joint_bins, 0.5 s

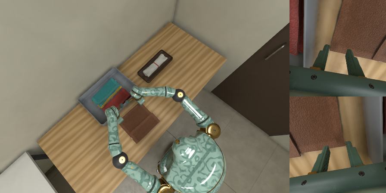R joints 125 10 -96 55 -114 116 -80, 682 -77 57, -5 2 -100, 100 -4 -5, 37. L joints 132 13 -111 54 -99 110 -87, 694 131 62, -6 -1 -100, -100 -1 6, 38. Torso joints 89. Base. Camera 393 121 1180, 24 -22 -94, -72 -69 -2

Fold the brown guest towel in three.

116 125 127 124 127 117 132 87 115 129 128 129 126 115 135 88 128 128 128 128
